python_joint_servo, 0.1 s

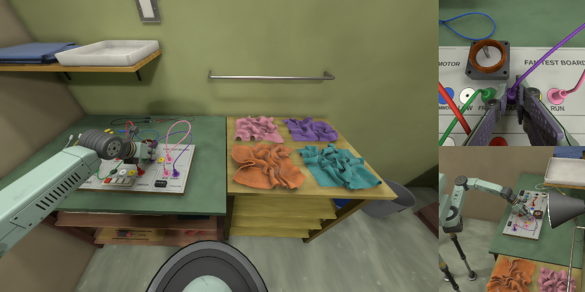R joints -95 99 86 121 89 52 -15, 713 197 62, 60 -15 -79, -23 -97 1, 12. Torso joints 558. Base. Camera 236 -15 513, 72 -13 -69, -18 -98 0
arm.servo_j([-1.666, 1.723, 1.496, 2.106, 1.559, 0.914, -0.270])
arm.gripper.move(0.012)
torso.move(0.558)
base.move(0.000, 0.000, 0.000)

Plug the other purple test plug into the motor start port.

arm.servo_j([-1.659, 1.714, 1.520, 2.105, 1.576, 0.909, -0.274])
arm.gripper.move(0.007)
